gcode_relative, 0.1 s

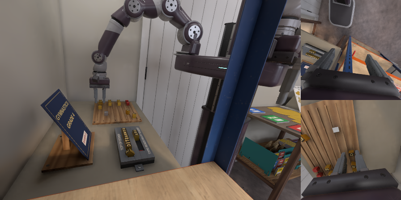R 449 -396 914, -1 0 -100, 95 -31 -1, 28. L 269 207 1111, 0 0 -100, 0 100 0, 94. Base. Camera 672 307 1166, -60 -74 -30, -79 60 11

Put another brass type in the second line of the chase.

T1 G91 G1 X-0.1 Y-0.3 Z-5.5
